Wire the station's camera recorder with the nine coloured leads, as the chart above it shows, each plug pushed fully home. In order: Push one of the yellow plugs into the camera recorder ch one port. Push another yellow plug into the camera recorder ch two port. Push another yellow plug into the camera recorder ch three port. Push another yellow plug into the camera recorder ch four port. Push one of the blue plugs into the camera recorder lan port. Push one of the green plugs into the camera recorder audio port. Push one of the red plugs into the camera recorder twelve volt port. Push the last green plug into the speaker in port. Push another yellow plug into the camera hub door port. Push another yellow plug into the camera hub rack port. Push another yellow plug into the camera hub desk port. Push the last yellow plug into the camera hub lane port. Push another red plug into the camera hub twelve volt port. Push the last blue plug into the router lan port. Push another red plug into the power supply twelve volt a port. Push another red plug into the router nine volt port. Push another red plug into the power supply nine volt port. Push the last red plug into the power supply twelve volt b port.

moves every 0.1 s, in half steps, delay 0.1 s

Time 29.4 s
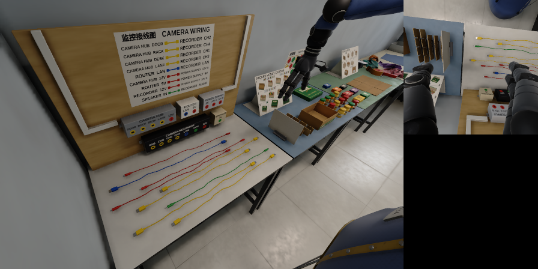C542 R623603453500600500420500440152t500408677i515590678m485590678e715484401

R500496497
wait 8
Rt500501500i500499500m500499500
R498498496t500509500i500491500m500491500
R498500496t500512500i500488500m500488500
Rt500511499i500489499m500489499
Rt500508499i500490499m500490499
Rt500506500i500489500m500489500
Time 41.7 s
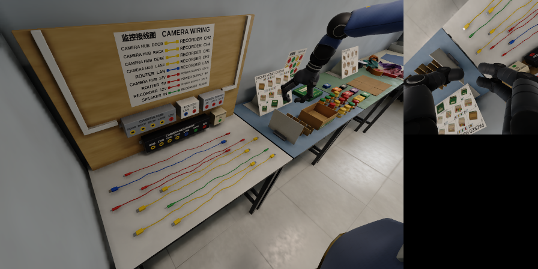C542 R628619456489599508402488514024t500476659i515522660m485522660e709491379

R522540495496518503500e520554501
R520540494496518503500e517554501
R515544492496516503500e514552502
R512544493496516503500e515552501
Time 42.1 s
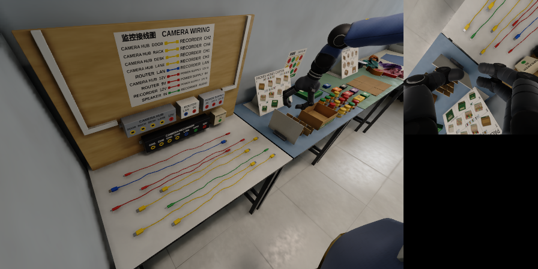C542 R632628455487599507405486527024t500476659i515522660m485522660e714500378

R511544492496516503500e513552502
R509544491496516503500e510550503
R506548487495514502500e506550505
R502548487495514502500e503550508
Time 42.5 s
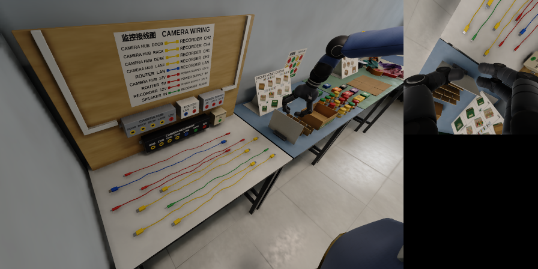C542 R634639454486599505409485538024t500476659i515522660m485522660e717510377

R499548488495514502500e500552509
R496546489495514502500e497550510
R493546488495512502500e497550510
R490544489495512502500e495546511
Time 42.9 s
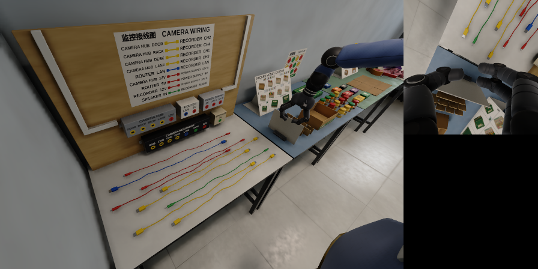C542 R634648453485599503413485547024t500476659i515522660m485522660e717519379

R485544489495512502500e494546513
R485544489496510500500
R480540491496510500500
R481542489494510499500
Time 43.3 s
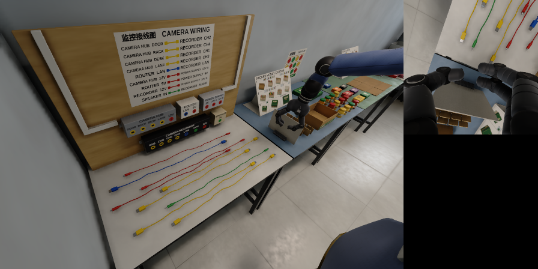C542 R631659451484599499417487555024t500476659i515522660m485522660e716528381

R478540490496510500500
R477538491496508498500
R476536491496508498500
R475532492496508498500
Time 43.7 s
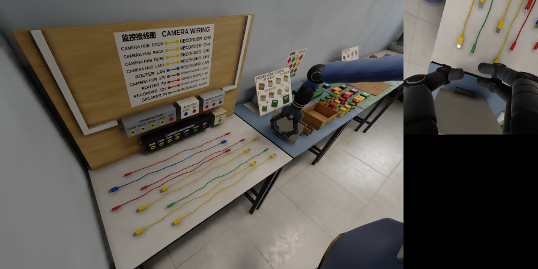C542 R626669449484599496421489561024t500476659i515522660m485522660e712535384

R475530492496506498500
R474528494499506497500e476528522
R473528496499506497500e470516526
R470526499499508497500e466514530
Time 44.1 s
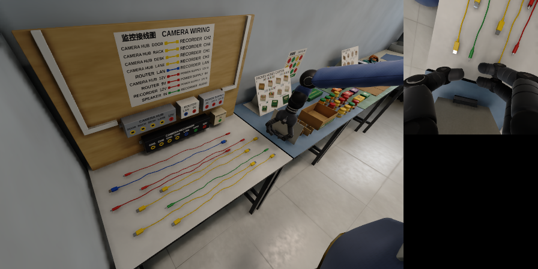C542 R622675448485599495424492564024t500476659i515522660m485522660e708542388

R466534497497508496500e460522532
R462534500498508495500e458526533
R463526504498508495500e454514536
R471520501498504495500
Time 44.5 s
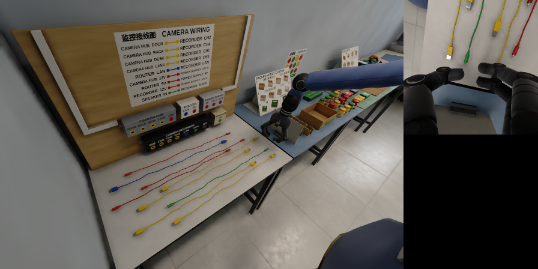C542 R617680448487599494427494568024t500476659i515522660m485522660e703545392

R479512503500504496500
R479512501502504496500e470510521
R480508506503504495500e466502524
R479506508503504495500e464504525
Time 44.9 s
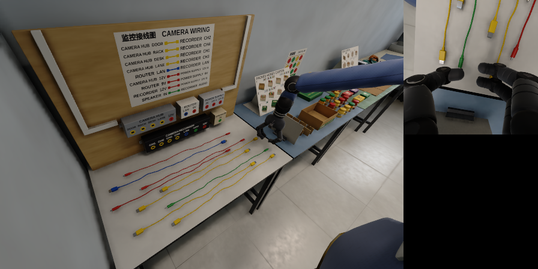C542 R611685450490599494429497570024t500476659i515522660m485522660e696547397

R479506508503504495500e467502522
R483504507503502495500e468504520
R482500509503502495500e468502520
R486500511503504495500e468498520
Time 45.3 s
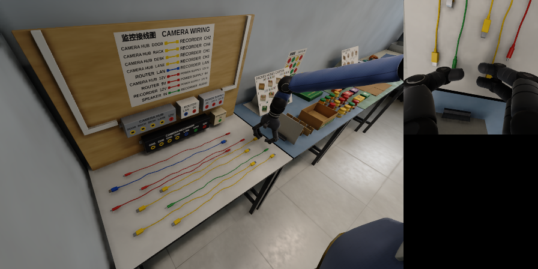C542 R607686452493600495430499572024t500476659i515522660m485522660e690546401

R485498513503504495500e465496521
R488496512503502495500e469496518
R488496512504502495500e469494518
R489496513504502495500e473496516
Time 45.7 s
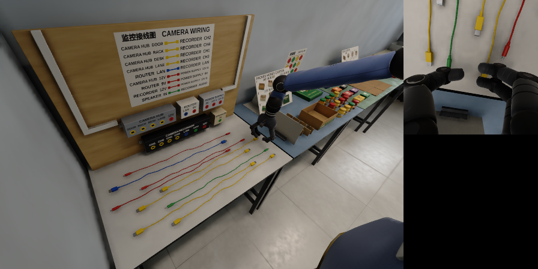C542 R604687455497600497432501573024t500476659i515522660m485522660e684545405

R490492515504502495500e473494516
R493492514503502495500e473492516
R493490514504502495500e473492516
R494490513504504495500e476492513
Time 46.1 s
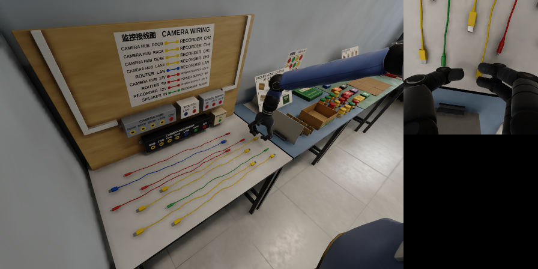C542 R602686459501600499433501575024t500476659i515522660m485522660e679543408

R495490511504504495500e473492514
R494490513504502495500e477492511
R496488513504502495500e477490511
R498488514504502495500e477490511
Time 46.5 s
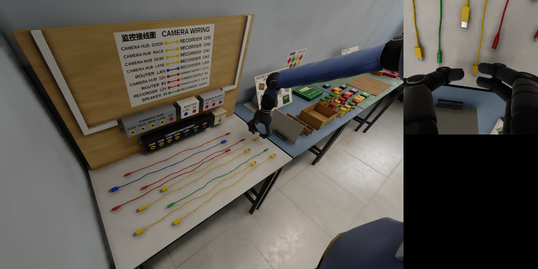C542 R601685462504600502435501576024t500476659i515522660m485522660e676541410

R498488513e480492510
R499488511504502497500e482498509
R497490510504502495500e483498507
R497488510e483494507
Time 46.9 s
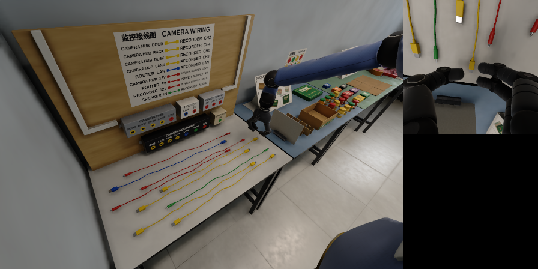C542 R601683465506600504436501577024t500476659i515522660m485522660e673538411

R498488508504500497500e480494510
R499490506e486494507
R499490506504502497500e483494507
R500492504
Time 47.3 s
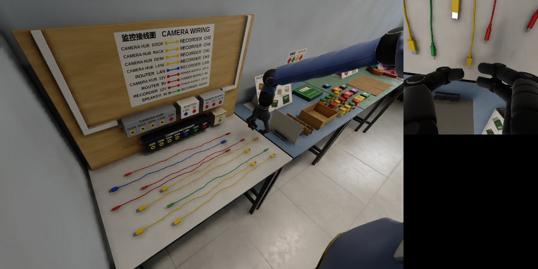C542 R601682468508599506436500577024t500476659i515522660m485522660e670536412

R500492504
R501494503501500498500
hold
R500494500
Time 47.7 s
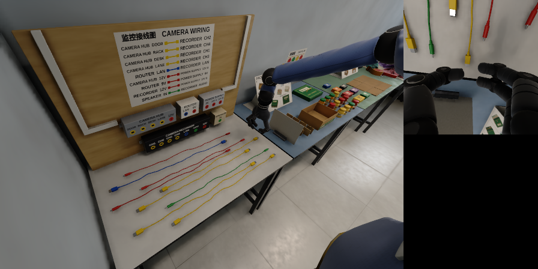C542 R601681469509599507437500578024t500476659i515522660m485522660e669535413

hold
hold
hold
R500516491500504500500
R502538486500506500500e489532504
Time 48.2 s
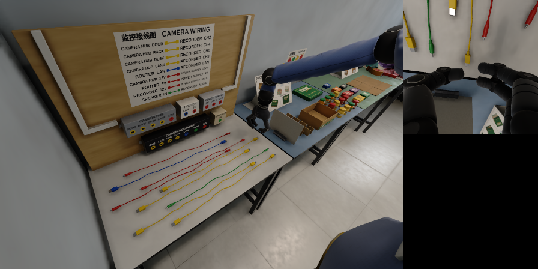C542 R601681470509599507437500578024t500476659i515522660m485522660e669535413

R503554484503506499500e490542502
R503560488502508501500e485538504
R502556492
R501550494500504500500
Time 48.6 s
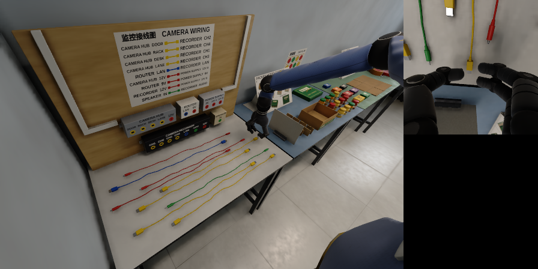C542 R601691468510599507441500581024t500476659i515522660m485522660e667541414

R500532496
R500522496
R501508498
hold
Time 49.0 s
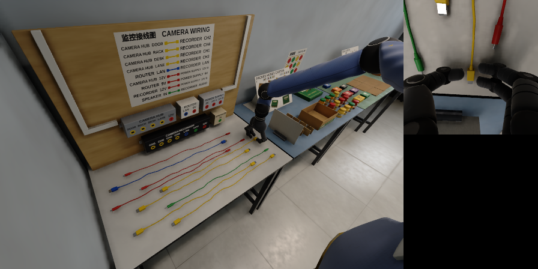C542 R602700467510599507443500582024t500476659i515522660m485522660e663546415

hold
hold
R499498497
R499500497
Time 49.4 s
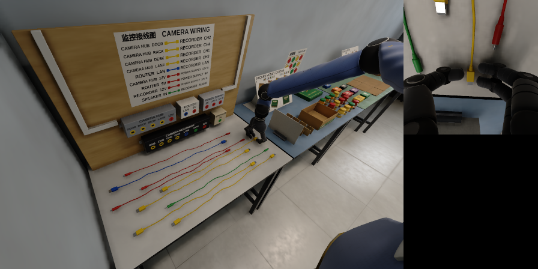C542 R602701467510599507443500582024t500476659i515522660m485522660e663546415

R500502496
R500502496
R499502497
R501502498
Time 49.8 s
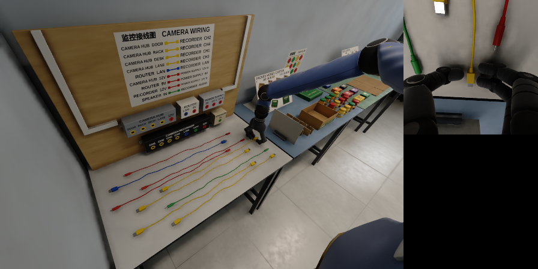C542 R602702467510599507443500582024t500476659i515522660m485522660e663546415

R501502498
R501502498
R499504497
R500506496i500501501
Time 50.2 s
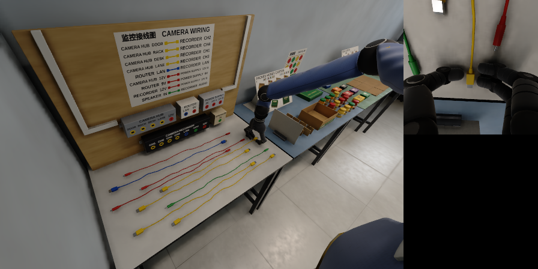C542 R602703467510599507443500582023t500476659i515522659m485522660e663547415

R500494496i500501502
Ri500502503
hold
hold
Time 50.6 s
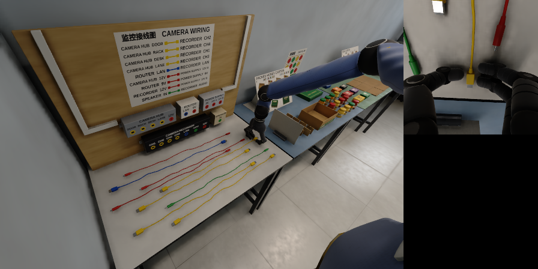C542 R602703467510599507443500582024t500476659i515522660m485522660e663547415

Ri500501501
hold
Rt500505500i500495500m500495500
R500500496
R502500496t500505500i500495500
Rt500503500i500496500m500495500
Rt500503500i500496501m500495500
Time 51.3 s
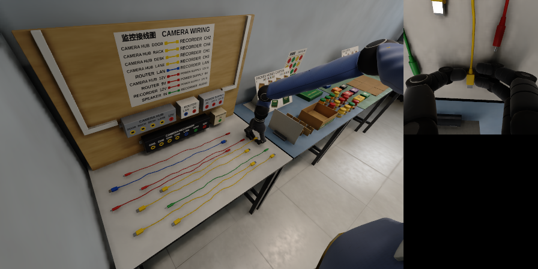C542 R601703467510599507443500582016t500480659i515518659m485518660e663547415

Rt500498500i500496501m500501500
Ri500496501m500502500
Ri500496501
Ri500496501
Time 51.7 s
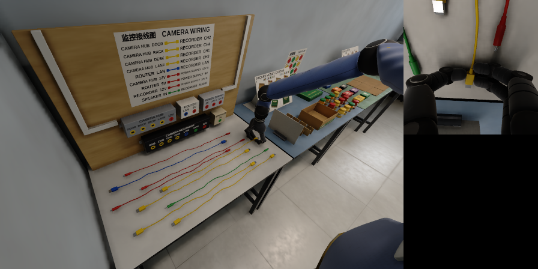C542 R602703467510599507443500582013t500480659i515513659m485517660e663547415

R499498497i500496501
Ri500496501
Ri500496501
Rt500505498i500498499m500497499
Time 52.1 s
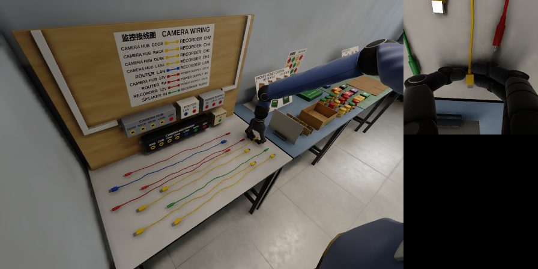C542 R601703467510599507443500582012t500479659i515508660m485518660e663547415

Rt500513494i500493496m500491496
Rt500519489i500488492m500485492
Rt500519488i500486491m500484491
R501494498t500519489m500484492
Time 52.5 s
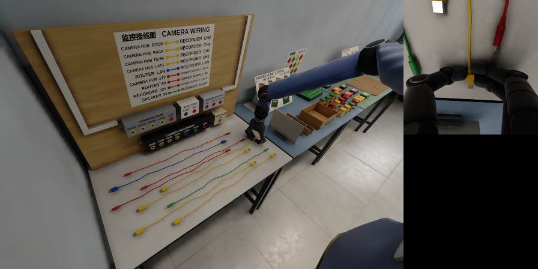C542 R602703467510599507443500582008t500482658i515507659m485517660e663547415

R501484498
R499464497i500485492
R499440497t500516491i500487494m500487494
R499440497t500514492i500489494m500489495
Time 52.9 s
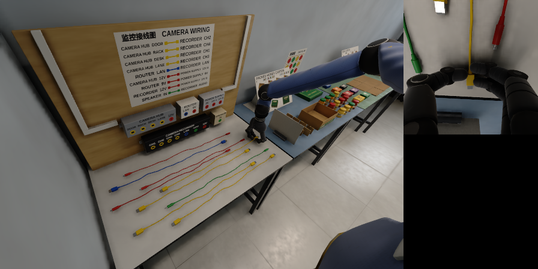C542 R602700467510599507443500582006t500483658i515507659m485516659e664546414

R500466496t500515491i500488493m500487494
Rt500517490i500486492m500486493
Rt500515492i500488494m500488494
hold
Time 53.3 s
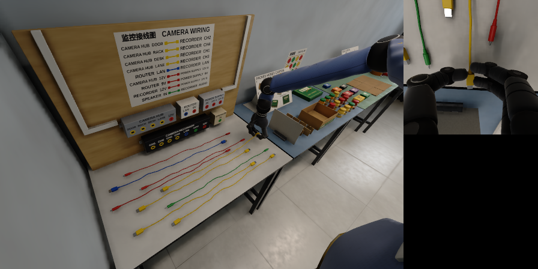C542 R602692467510599507443500582006t500483658i515508660m485516660e667543413

hold
Ri500488493
R494490495500498500500
R478478490502494501500
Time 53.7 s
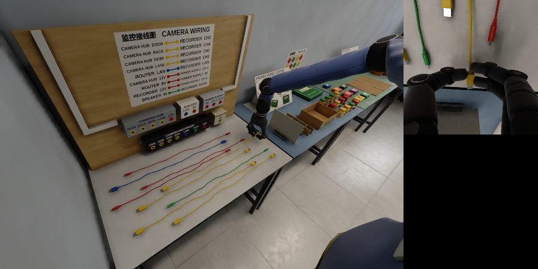C542 R602693467510599507443500582006t500483659i515508660m485516660e667543413

R454468480502486501500e483488507
R422470467500476500500e464488514
R397476460500468500500e446492521
R384484451499462502500e436498523
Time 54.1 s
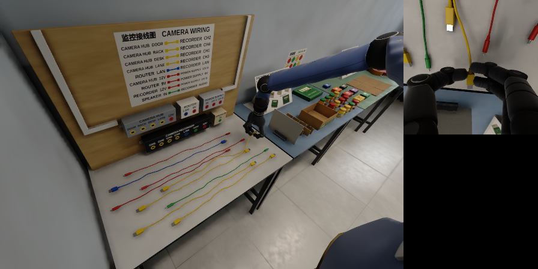C542 R592688464509599509435499576006t500483659i515508660m485516660e664541415

R378488448499460502500e430504522
R378490448501462503500t500516490i500487492m500486493e423506521
R378492448501462503500t500517490i500486492e422502520
R380492449498462504500t500515491i500488493m500487494e418502518
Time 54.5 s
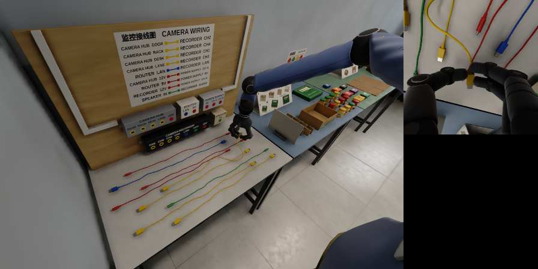C542 R567686454505599511416498555006t500483659i515508660m485516660e650541419

R378492449498460504500m500488494e413508516
R378494449498460504500m500487494e412506513
R379496447498462504500e406506511
R378496449499462502500t500517490i500487492m500486493e404510507
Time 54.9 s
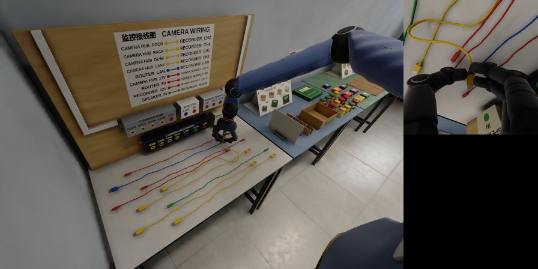C542 R542685444500599511404497529006t500483659i515508660m485516660e632541423

R380496449501462503500e405510503
R378498448498460504500i500486492m500485492e404504501
R379496451498462504500t500518489i500485492m500484492e400508496
R379496451499462502500t500519488i500484491m500484491e395508492
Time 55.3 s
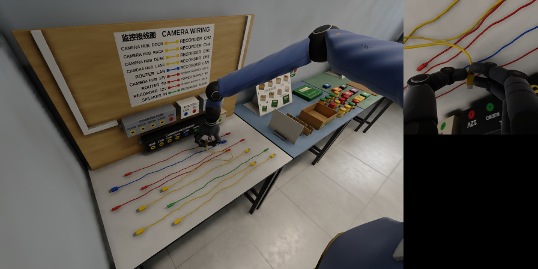C542 R516685434496599509400496501006t500483659i515508660m485516660e611541424

R380496449499462502500t500520487i500484490m500483491e395508488
R379500451498460504500e397510484
R377498452498460504500t500517490i500487492m500486493e395508479
R378498453499462502500t500516491i500487493e393512473
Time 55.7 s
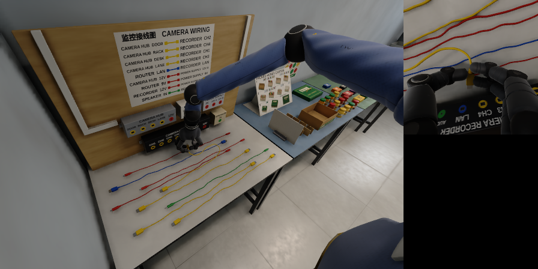C542 R490686424492600506404494472006t500483659i515507660m485515660e588542421

R379500456499464502500t500518489i500486491m500485492e391514468
R386504461499468502500t500520487i500484490m500484491e397516464
R398506471499476502500i500483490m500483491e407512462
R423510485
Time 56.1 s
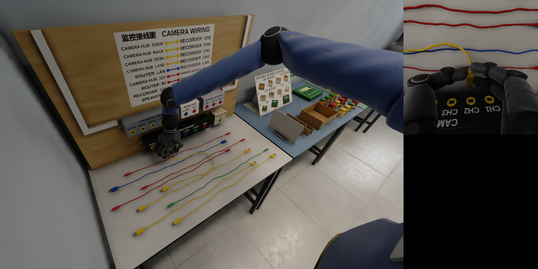C542 R465686415491600502415493448006t500483659i515507660m485516660e566544415

R448510497
R478504500
R496498498501500503500i500484490
Rt500518489i500485491m500485492
